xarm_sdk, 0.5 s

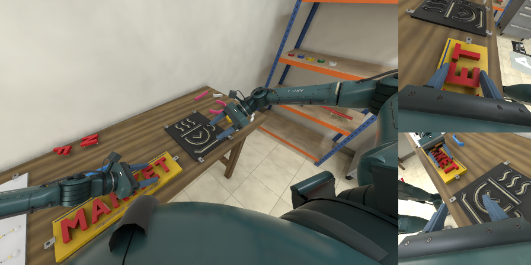R 450 -232 119, 7 79 -61, 100 -8 0, 77. L 397 65 38, 29 -76 -59, -93 -36 0, 66. Base. Head -20 46. Camera 103 -27 506, 66 -24 -71, -35 -94 0
right.set_servo_cartesian([449.7, -231.8, 118.8, -179.8, -52.7, 84.9])
right.set_gripper_position(595)
left.set_servo_cartesian([397.3, 64.9, 37.8, 180.0, -54.2, -69.0])
left.set_gripper_position(509)
base.move(0.0, 0.0, 0.0)
head.move(-20.4, 45.7)

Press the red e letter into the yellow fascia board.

right.set_servo_cartesian([451.0, -232.3, 117.5, -179.6, -52.7, 84.8])
left.set_servo_cartesian([398.4, 62.0, 21.1, 179.7, -52.7, -68.3])
left.set_gripper_position(432)
base.move(-0.1, 0.1, 0.0)
